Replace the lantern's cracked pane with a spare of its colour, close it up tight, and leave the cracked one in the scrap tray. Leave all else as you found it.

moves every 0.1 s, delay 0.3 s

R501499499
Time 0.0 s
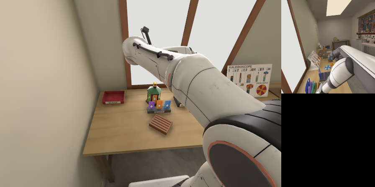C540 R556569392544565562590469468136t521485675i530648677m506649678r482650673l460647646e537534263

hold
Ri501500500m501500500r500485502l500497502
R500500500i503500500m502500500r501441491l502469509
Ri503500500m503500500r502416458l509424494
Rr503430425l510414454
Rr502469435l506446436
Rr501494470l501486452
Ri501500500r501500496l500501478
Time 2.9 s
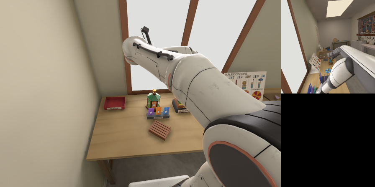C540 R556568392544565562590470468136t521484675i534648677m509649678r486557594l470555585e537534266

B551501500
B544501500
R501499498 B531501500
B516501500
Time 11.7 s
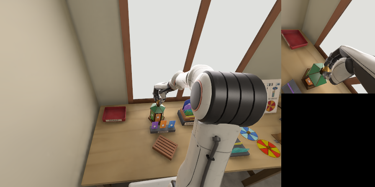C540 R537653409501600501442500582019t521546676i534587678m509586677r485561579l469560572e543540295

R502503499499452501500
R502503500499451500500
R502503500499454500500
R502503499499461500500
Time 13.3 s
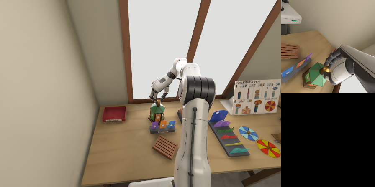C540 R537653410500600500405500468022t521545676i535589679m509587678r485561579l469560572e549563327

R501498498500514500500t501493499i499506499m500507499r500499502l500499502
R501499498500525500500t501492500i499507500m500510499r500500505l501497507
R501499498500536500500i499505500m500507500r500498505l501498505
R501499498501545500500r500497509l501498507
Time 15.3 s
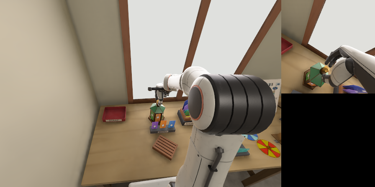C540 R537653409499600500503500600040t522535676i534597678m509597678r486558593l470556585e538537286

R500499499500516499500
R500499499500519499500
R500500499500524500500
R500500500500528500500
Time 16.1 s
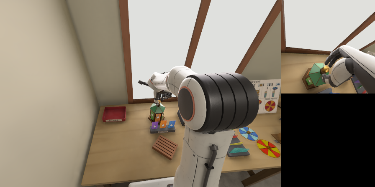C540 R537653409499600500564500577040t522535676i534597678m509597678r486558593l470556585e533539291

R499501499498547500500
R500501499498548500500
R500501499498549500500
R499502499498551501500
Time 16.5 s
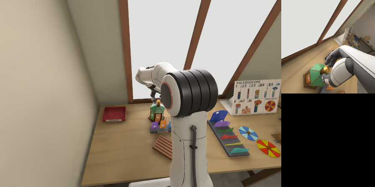C540 R537653410500600502600500508040t522535676i534597678m509597678r486558593l470556585e527546306

R500501500498551501500
R500501500498550501500
R500502499498543502500
R500502499499533502500
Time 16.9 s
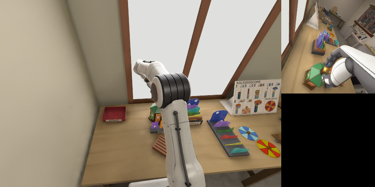C540 R537653410501600501584500445040t522535676i534597678m509597678r486558593l470556585e525561325

R500500499499518502500
R500500499
hold
hold
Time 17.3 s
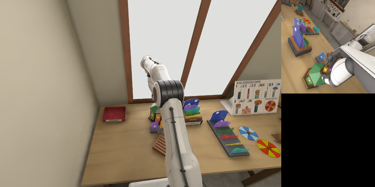C540 R537653410501600500547500412040t522535676i534597678m509597678r486558593l470556585e528573335

R500499498500499500500t500501500i500497500m500498500
R500499498501498500500t500507500i500491500m500493500
R500499499501498500500t500511500i500487499m500489500
R501500499500496500500t500511500i500494499m500489500
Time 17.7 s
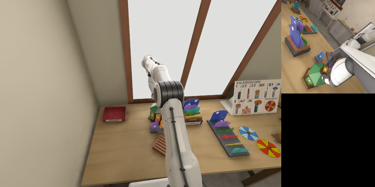C540 R537653410500600500548500412038t522536676i534595678m509596678r486558593l470556585e528573335

R500501499500487500500t500504500i500499500m500495500
R500502499500475500500i499497499m500499499l500500499
R500503498500462500500t501510497i499492498m500496497r500500497l500500497
R500504498501453500500t501518494i498488497m500492496r500500496l501500496
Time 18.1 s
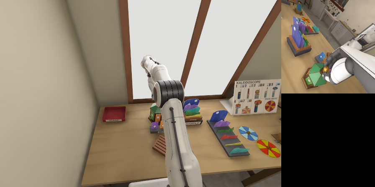C540 R537653410500600500556500417023t522544677i534589678m509587678r486558593l470556585e527571333

R500503498501449499500t502520493i498488497m500491497r500500496l501501496
R500503498501449499500t502520493r500500496l501501496
R500503498501449499500t502521494r500501496l501501497
R500502498501450500500r500501496l501501497
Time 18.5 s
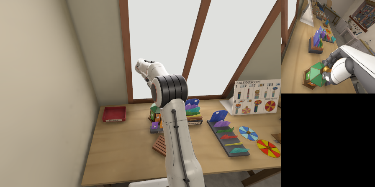C540 R537654410500600500595500468020t522545676i534587678m509586677r486557590l470556581e525556320

R500502497500451500500r500501496l500501497
R501503497501453500500
R501503497501455500500r500501496l500501497
R501503497501458500500
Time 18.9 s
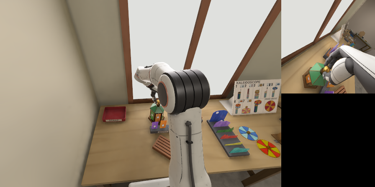C540 R537654410500600499587500550020t522545676i534587678m509586677r486558584l470558576e528543301

R502503498501462501500i498488496r500501497l500501497
R502503497500470501500r499502498
R501503497500476501500
R501503498500480501500
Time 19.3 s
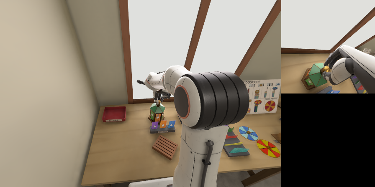C540 R536654410500600500544500590020t522545676i534587678m509586677r486559580l469559573e534538289

R501503498500483501500
R501503498500485500500
R501503498500486500500
R501503498500487501500
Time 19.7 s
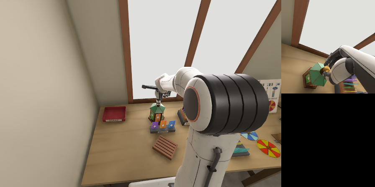C540 R537654409500600500515500599020t522545676i534587678m509586677r485560580l469559572e537537287

R501503498500486501500
R501502498499486501500
R501502498499486501500
R501503498500484501500
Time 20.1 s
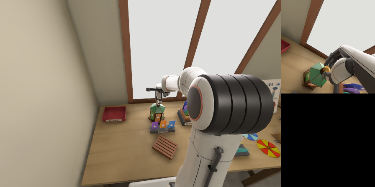C540 R537654409501600501497499600020t522545676i534587678m509586677r485560580l469559572e538537287

R501502498500482501500
R501502498499480501500
R501502499499477501500
R501502499500473501500
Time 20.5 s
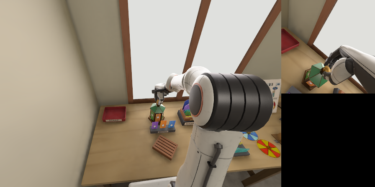C540 R537654409501600501474500596020t522546676i534587678m509587677r485560580l469559572e540538289

R502502499500467501500
R502502499500461500500
R502502499499457500500
R502502500499454501500
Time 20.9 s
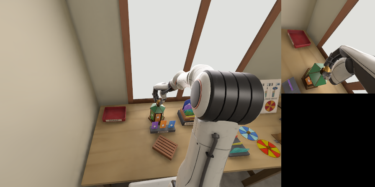C540 R537654409501600501432500573020t522545676i534587678m509587677r485560580l469559572e544541297

R502502500499451501500
R501502500499451500500
R501502500498456500500
R501502500498465500500
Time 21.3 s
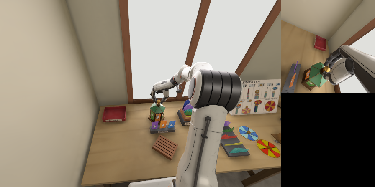C540 R537654410500600502401500511020t522545676i534587678m509587677r485560580l469559572e549551313

R501502499498476500500
R501502499
R501502499499498499500
hold
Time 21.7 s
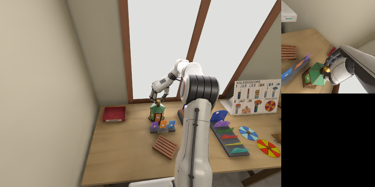C540 R537654410499600501406500466020t522545676i534587678m509587677r485560580l469559572e549562326

hold
R502500499499501500500t501510497i499494498m500495498
R502498499499502500500t500501500i500500501m500499500
R501497499500502500500t500499500i500501500m500501500
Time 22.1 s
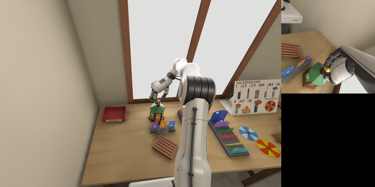C540 R537654410500600501406500466020t522545676i534587678m509587677r485560580l469559572e549563327

R501497499500502500500t500498500i500501500m500501500
R501497499500504500500i500502499m500502499
R501498499500506500500t500498500i500502500m500502500
R501498498500514500500t500493500i499509499m500508499r500499502l501498503
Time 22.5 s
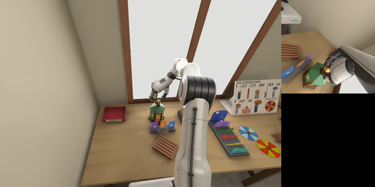C540 R537653410500600500405500469025t521543676i534590679m509589678r485560580l469559572e549563327

R500499498500525500500m500509500r500497509l501497505
R500498498501536500500i500505500m500506500l501497508
R500498498501544500500r500499504
R500498498501549501500m500499500r500500503l500500504
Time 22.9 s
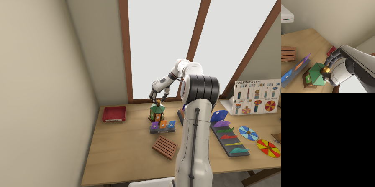C540 R537653409500600499400500497040t521537676i533598678m509598677r486558585l469557577e549558322

R500498498501549501500i500499500r500499504l501500502
R500498497501545500500l501500503
R499499497502541499500r500500503
R499499498502535499500r500500502l501500502
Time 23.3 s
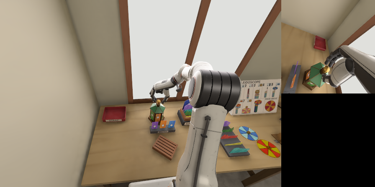C540 R537653409499600498422501563040t521536676i534597678m509597677r486557591l469556582e547545305

R499498498501529499500
R500499499501525499500r500500501
R499499499501521499500
R499499498501519499500
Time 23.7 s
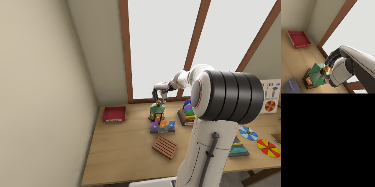C540 R537653409499600499463501593040t521536676i534597678m509597677r486557593l470556584e542539292

R499499499500517499500
R499500499500515499500
R500499499500515499500
R500499499500514499500
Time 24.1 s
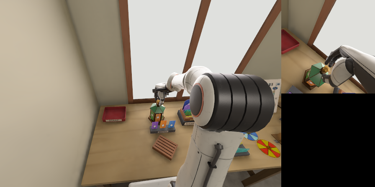C540 R537653409499600499487500599040t521536676i534597678m509597677r486557594l470556584e539538287

R500499499500514499500
R499500499500515499500
R500500499500515500500
R500499499500516500500
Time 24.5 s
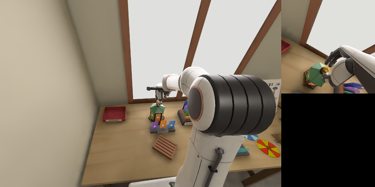C540 R537653409500600500512500599040t521536676i534597678m509597677r486557594l470556584e538537286

R500499499500519499500
R499499500500524499500
R500499500500528499500
R500500500499535499500
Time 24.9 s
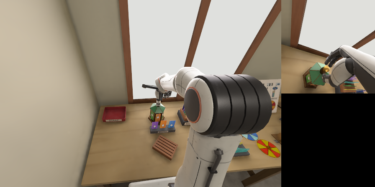C540 R537653409499600500538500592040t521536676i534597678m509597677r486557594l470556584e536537286

R499500500499541499500
R499500500499545499500
R499500499499546500500
R499501499498548500500
